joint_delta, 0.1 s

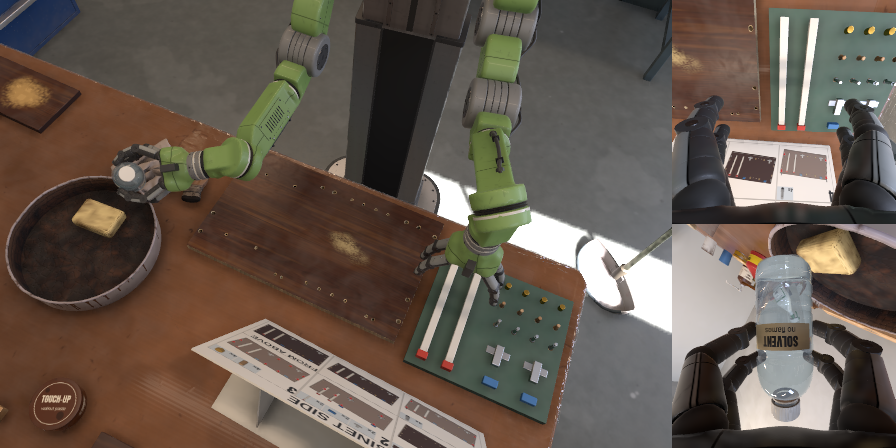R joints 7 -11 29 72 -56 -75 -17, 520 -472 173, 33 -92 -21, 75 39 -53, 53, tips 18 -34 146, 18 35 146, -18 31 146, -18 -30 146. L joints 6 2 54 59 64 -152 -39, 536 243 186, 0 0 -100, 11 99 0, 126, tips 18 74 147, 18 -74 147, -18 -74 147, -18 74 147. Torso joints 773. Base. Camera 983 112 1064, -48 -12 -87, -30 95 3

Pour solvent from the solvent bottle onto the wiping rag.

R547468496508455497459485t500503499i500494499m500494499r500506499 L500501499500499501499500 B500500500
